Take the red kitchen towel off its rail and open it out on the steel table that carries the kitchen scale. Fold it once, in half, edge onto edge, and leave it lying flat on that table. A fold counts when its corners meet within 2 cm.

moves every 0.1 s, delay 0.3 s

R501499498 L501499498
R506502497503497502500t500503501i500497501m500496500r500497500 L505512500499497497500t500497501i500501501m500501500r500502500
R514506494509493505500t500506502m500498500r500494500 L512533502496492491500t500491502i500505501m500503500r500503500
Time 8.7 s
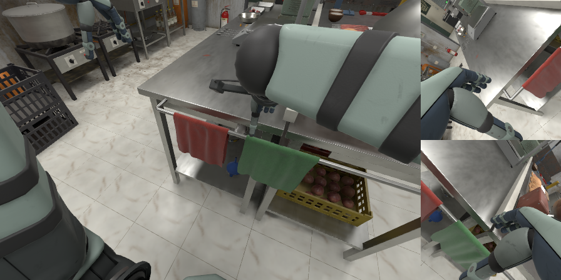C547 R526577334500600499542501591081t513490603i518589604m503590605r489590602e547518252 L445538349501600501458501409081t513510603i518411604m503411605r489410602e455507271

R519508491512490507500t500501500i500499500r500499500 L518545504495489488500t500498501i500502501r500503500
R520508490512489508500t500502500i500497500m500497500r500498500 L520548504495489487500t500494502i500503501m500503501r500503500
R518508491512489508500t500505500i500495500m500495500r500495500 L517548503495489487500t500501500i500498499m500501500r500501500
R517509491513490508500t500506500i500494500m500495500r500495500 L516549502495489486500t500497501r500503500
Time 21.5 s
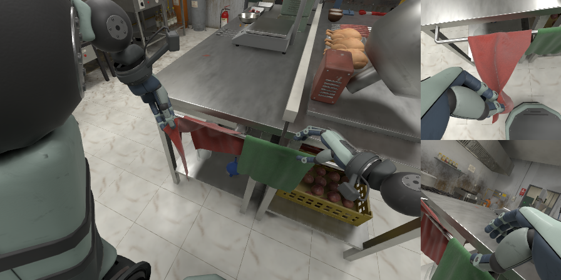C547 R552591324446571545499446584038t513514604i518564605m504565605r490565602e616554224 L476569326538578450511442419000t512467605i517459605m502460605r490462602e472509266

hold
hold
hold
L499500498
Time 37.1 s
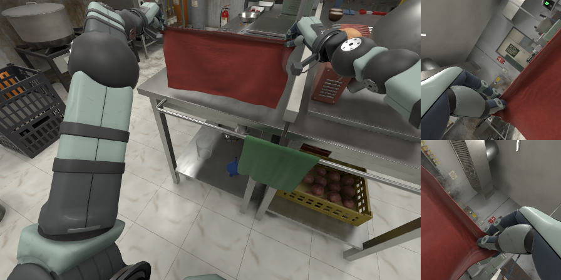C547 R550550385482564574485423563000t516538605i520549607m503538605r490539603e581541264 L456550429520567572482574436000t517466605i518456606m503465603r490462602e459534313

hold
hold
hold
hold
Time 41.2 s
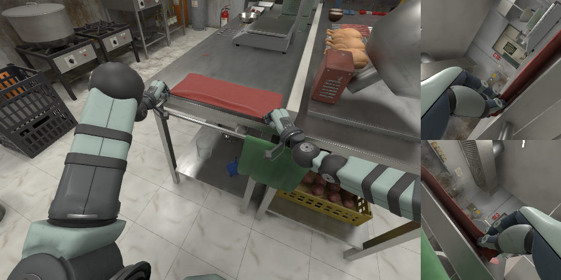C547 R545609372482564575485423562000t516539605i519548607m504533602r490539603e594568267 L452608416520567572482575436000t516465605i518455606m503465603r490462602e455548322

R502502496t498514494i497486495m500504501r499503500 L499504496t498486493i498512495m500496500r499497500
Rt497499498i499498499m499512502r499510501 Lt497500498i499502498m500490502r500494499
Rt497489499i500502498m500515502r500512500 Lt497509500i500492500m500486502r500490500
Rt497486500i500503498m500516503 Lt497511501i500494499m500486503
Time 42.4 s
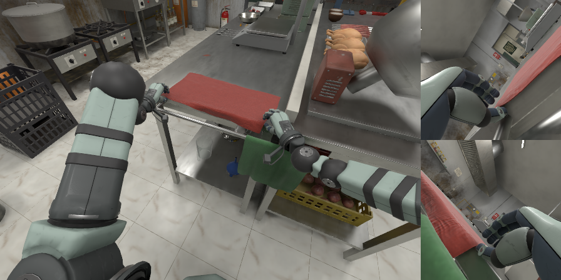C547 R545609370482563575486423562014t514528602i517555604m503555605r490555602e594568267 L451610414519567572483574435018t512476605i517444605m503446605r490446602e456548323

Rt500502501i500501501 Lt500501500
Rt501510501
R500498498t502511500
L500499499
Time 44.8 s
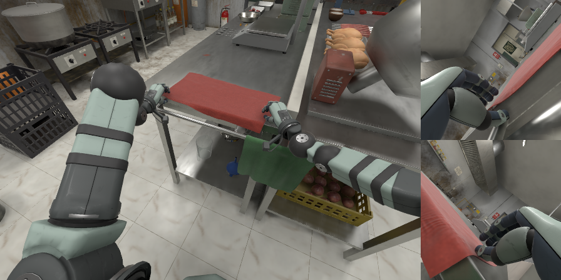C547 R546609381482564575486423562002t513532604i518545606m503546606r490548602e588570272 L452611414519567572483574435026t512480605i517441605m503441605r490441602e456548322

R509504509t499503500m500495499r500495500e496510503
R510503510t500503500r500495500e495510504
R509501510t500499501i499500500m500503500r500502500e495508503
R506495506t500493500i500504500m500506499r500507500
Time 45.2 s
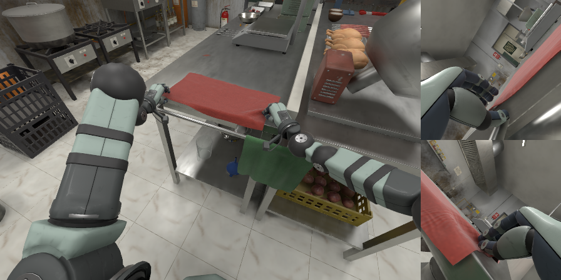C547 R548610384482564575486423562000t513537604i519543606m503541606r490542602e587572273 L452611414519567572483574435026t512480605i517441605m503441605r490441602e456548323

R502488498t500498500i499499499m500501499r500502500
R497482485t500495500i500502500m500503500r500503500 L500498498
R491483473t500499500i500502500m500501500r500501500
R489489466t500497500i500508501m500505500r500505500
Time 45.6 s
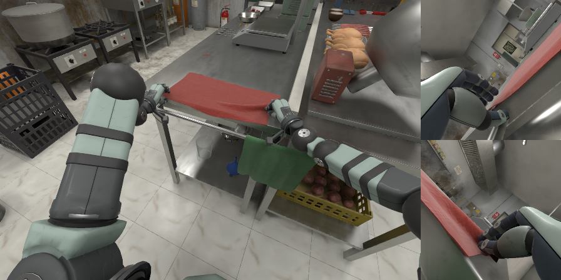C547 R550608386482564575486423563000t512533605i518543606m503544605r490545602e586572273 L452611414519567572483574435026t512480605i517441605m503441605r490441602e456548322

R489496463t500495500i500511501m500507500r500507500
R490502465t500491500i500513500m500510500r500508500e515496487
R491505469t500490500i500510498m500510500r500509500
R494504481i500508499r500508500
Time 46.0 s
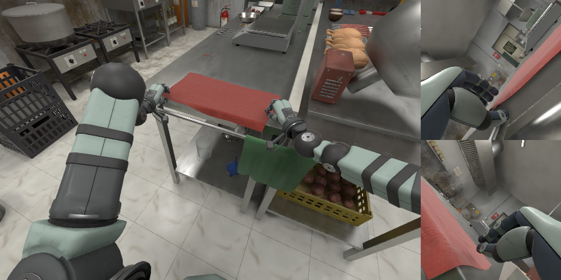C547 R546603375483564575486423562002t512531605i518544606m503547605r490548602e591565269 L452611414519567572483574435026t512480605i517441605m503441605r490441602e456548322

Rr500505500
hold
hold
hold
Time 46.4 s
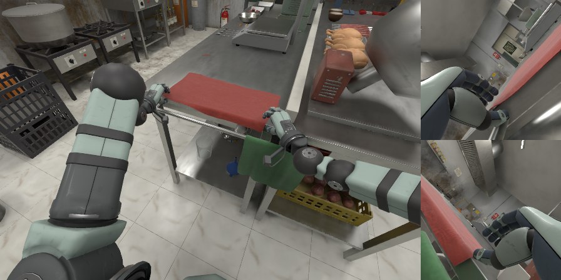C547 R543605365483564575486423562024t512521605i518557605m503558605r490558602e596564264 L451611414519567572483574435026t512480605i517441605m503441605r490441602e455548323

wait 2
R502497509t500505500i500496500m500497500r500496500
R504495521t500506500i500495500m500495500r500495500
R505498526t500506500i500495500r500495500
R506503526t500505500i500494500m500495500r500495500
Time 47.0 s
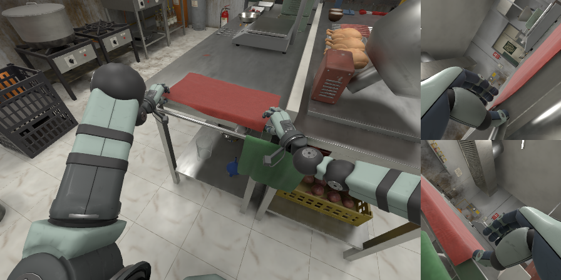C547 R543605366482564575486423562025t512520605i518558605m503558605r490559602e596564265 L451611414519567572483574435026t512480605i517441605m503441605r490441602e455548322

R505507522t500505500i500494500m500495500r500495500
R504508516t500505500i500494500m500495500r500495500
R502504507t500505500i500494500m500495500r500494500
R501500501t500505500i500494500m500495500r500494500
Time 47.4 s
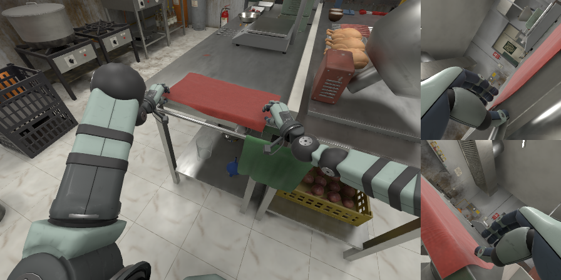C547 R545605376482564575486423563014t512527605i518552606m503553605r490553602e591566269 L451611414519567572483574435026t512480605i517441605m503441605r490441602e456548322

Rt500506500i500495500m500495500r500494500
Rt500504499
R500500499499500499500t501507497i499494498m501498499
R500503500493500498500t502513495i499491497m501497498
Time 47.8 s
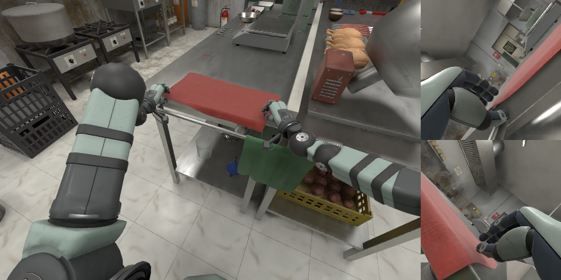C547 R546607381482564575486423562001t512533605i518545606m503547605r490546603e588569271 L451611414519567572483574435026t512480605i517441605m503441605r490441602e456548322

R500505501488500497500t502514494i499490496m500496498
R500505501485500497500t501505499i500496499m500499500
R501505500485500497500t501503499
R502503500490500498500t502506499i499494498r500496500
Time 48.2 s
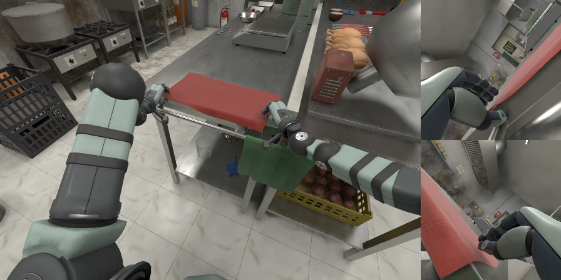C547 R545609381483568572484426566000t512536604i518543606m504543605r490543602e588568271 L451611414519567572483574435026t512480605i517441605m503441605r490441602e455548322

R502504500495501499500t502513495i498489496m500496498
R504503503t503517492i498485494m500494497
R505503506t503517492
R506503506
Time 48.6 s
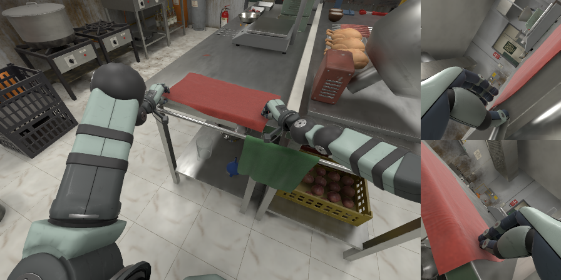C547 R546611382486581557481442579000t512539604i518544606m503544605r490541603e584562273 L452611414519567572483574435026t512480605i517441605m503441605r490441602e456548323

R507502506
R507502506
R506502506
R504502503
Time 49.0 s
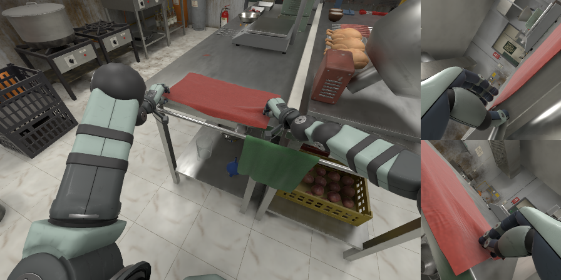C547 R547611384487582556482442580000t510541603i517541605m503544605r490539602e583564274 L452611414519567572483574435026t512480605i517441605m503441605r490441602e456548322

hold
hold
R500502497
R498502494
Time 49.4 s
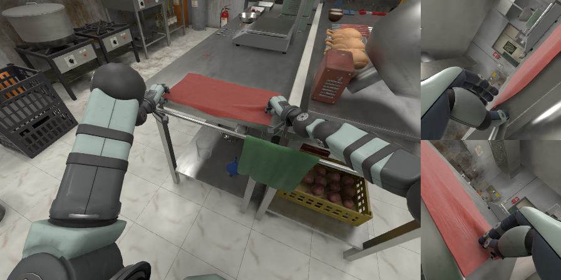C547 R550611387487582556482442580000t510541603i517541605m503544605r490539602e581565275 L452611414519567572483574435026t512480605i517441605m503441605r490441602e456548322

R498502493
R498501493
R499501495e503504499
R499499497
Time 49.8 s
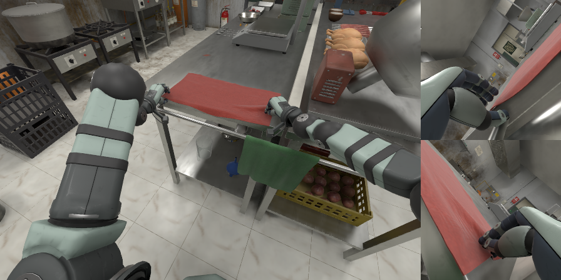C547 R549611385487582556482442580000t509541603i516541605m502544605r490539603e582564274 L452611414519567572483574435026t512480605i517441605m503441605r490441602e456548322

R500492497503499501500
R499485496506499501500t505515493
R497483489510500502500t505507496i500495497m501499498r499505500
R495485480513500503500t504492501i501508501m500508500r499516502
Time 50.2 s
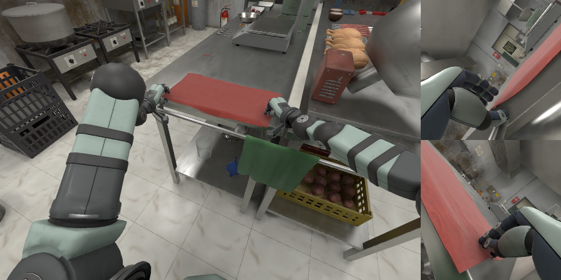C547 R548610384486581557482441579000t509541603i516541605m502544605r490539603e584564273 L452611414519567572483574435026t512480605i517441605m503441605r490441602e456548322

R492490471513500503500t503481502i501515501m500511500r500517501
R489496466512500503500t503482501i501516501m500510500r500514499
R489502466508500502500i501514500m501509501r501507498e515507490
R492507471i500507499m501505500r500504499
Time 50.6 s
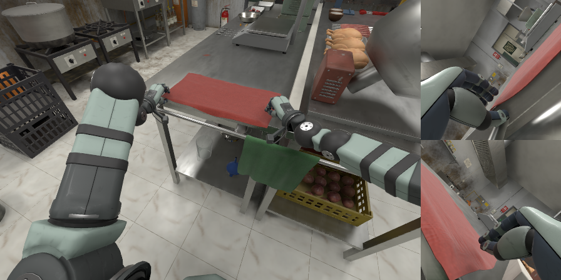C547 R546603377484569570484428568003t511533604i517546606m503550605r489551604e591562268 L452611414519567572483574435026t512480605i517441605m503441605r490441602e456548322

R495512481t500498500
R498515490m500501500r500501500
R500514496
R501511500
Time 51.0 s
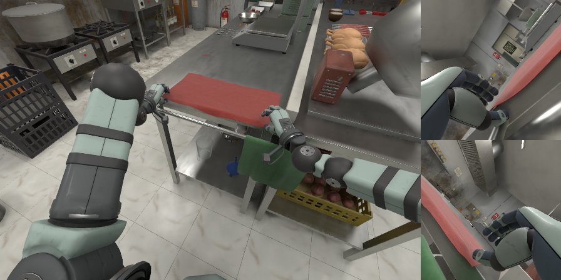C547 R542606365483564575486423562026t513520604i518558606m504558605r489559602e596564265 L451611414519567572483574435026t512480605i517441605m503441605r490441602e455548323

R500506500
hold
hold
hold
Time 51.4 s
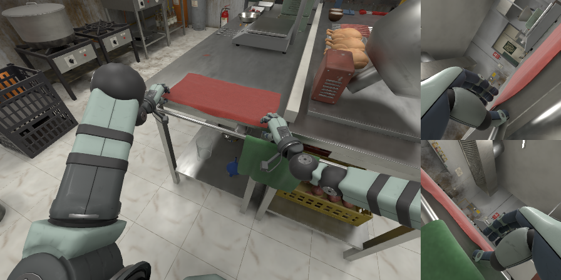C547 R542611364483564575486423562026t513520604i517558605m503559605r489559602e596567265 L451611414519567572483574435026t512480605i517441605m503441605r490441602e455548322

R502501504 L501499499
R503502509 L501499500
R503502511 L501499501
R504500512r500499500 L501498501t500499500i500501500m500501500r500501500
R503498510t500501500i500499500m500499500 L501497500
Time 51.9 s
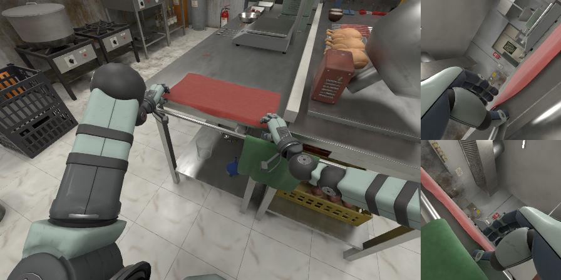C547 R542612366483564575486423562026t513520604i517558605m503559605r489559602e594568267 L452611414519567572483574435026t512480605i517441605m503441605r490441602e455549323

R502498507t500502500i500498500m500498500 L501497500t500497500i500502500m500502500
R502497502t500502500r500496500 Lt500498500i500501500m500501500r500504500
R502497500t500506499i500498499r500495500 L500498498t501494498i500503499m500502499r500506500
R501497499t500508498i500497499m500499499 L500498497t500499500i500502500m500501500r500501500
